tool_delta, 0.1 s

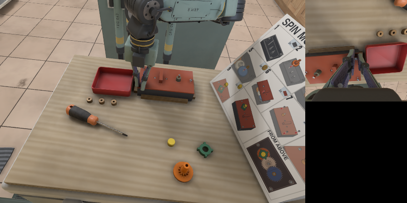R -8 436 434, -1 100 0, -99 -1 17, 8. Base. Camera 516, 5 78 63, 100 -7 0

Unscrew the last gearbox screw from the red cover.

R499497500500500440492 B500500500
